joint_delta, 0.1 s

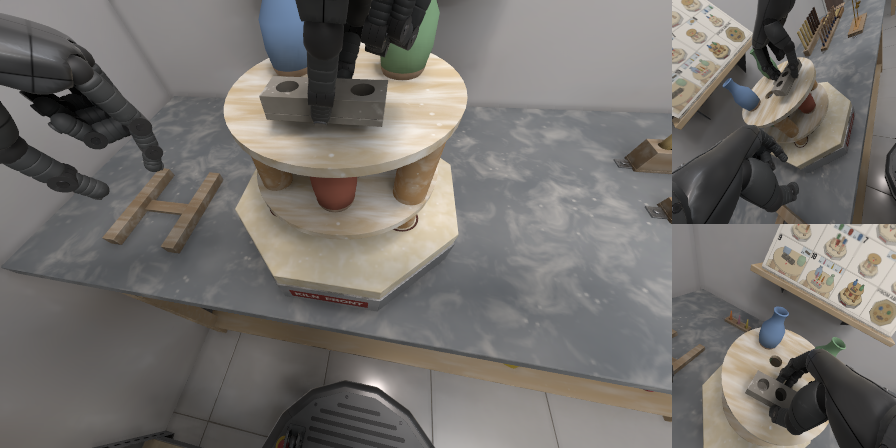R joints 151 15 -78 103 97 -91 96, 437 65 263, -1 22 -97, 100 1 -1, 27, tips 15 24 125, 24 67 125, 7 66 126, -10 43 56, -22 41 51. L joints 147 76 -72 125 120 -90 21, 369 245 222, 0 0 -100, -77 64 0, 19, tips 15 -23 124, 15 -71 126, 7 -44 74, -10 -40 66, -22 -39 59. Torso joints 81. Base. Camera 249 18 360, 54 15 -83, 18 -98 -6

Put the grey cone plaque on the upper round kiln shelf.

R490496493506493503503485t501516496i499493498m500491497r500499500l501500500 L500500500500500500500499t500500500i500500500m500500500r500500500l500500500 B500500500
